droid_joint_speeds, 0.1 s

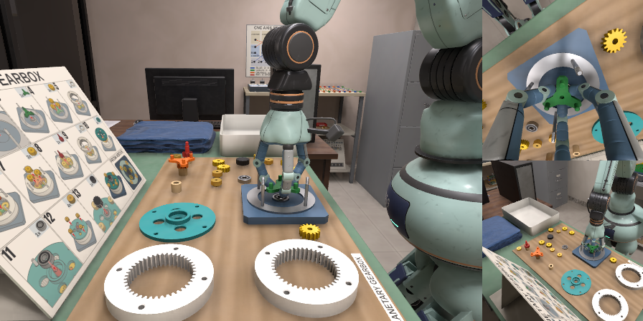R joints -25 16 130 -7 27 -12, 313 156 52, 0 0 -100, 73 68 0, 24, tips 0 -21 146, 17 10 146, -18 10 146. Torso joints 270. Base. Camera 286 726 288, 18 -93 -31, -98 -19 1

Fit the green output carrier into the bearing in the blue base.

[-0.01, 0.04, -0.02, -0.01, -0.02, 0.01, 0.94, 0.000, 0.000, 0.000, 0.000, 0.000, 0.000, 0.000, 0.000, 0.000, 0.000, 0.000, 0.000, 0.00]
